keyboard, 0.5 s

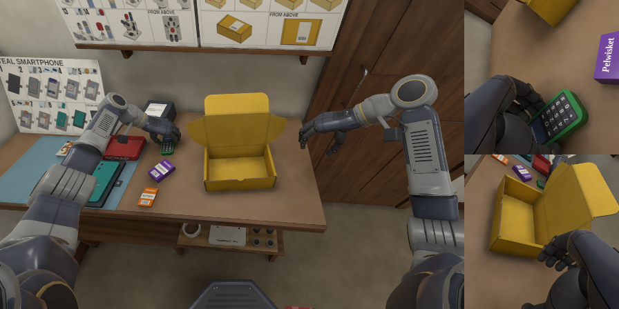R 250 420 377, -5 100 2, -93 -6 36, 60, tips 15 9 124, 21 84 126, 4 84 125, -13 85 122, -28 87 109. L -265 569 542, -2 98 21, -100 0 -9, 44, tips 16 -17 124, 21 -76 125, 4 -76 125, -12 -74 122, -27 -89 109. Base. Head 0 50. Camera 585, 0 77 64, 100 0 0

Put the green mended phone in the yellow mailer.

R> x1 L> r45 s1 x15 middle 0 2 0 ring 0 1 -1 little 0 0 1
